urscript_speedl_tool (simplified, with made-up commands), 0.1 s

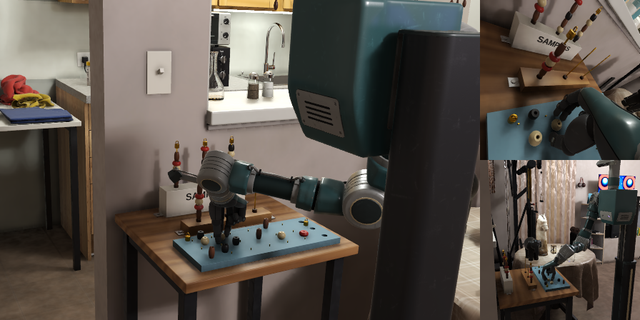R -20 542 1294, 1 100 4, 26 -4 97, 27, tips 15 26 124, 24 68 125, 7 68 125, -10 40 66, -21 39 59. Base. Camera 574, 1 26 96, 100 -5 0

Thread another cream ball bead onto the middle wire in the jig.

speedl(in_tool([0.000, 0.000, 0.000, 0.00, 0.00, 0.00]), a=5)
rq_move(209)
set_thumb([-0.001, 0.010, 0.000])
set_index([0.000, -0.014, 0.000])
set_middle([0.000, -0.013, 0.000])
set_ring([0.000, 0.000, 0.000])
set_little([0.000, 0.000, 0.000])
set_base([0.000, 0.000, 0.00])
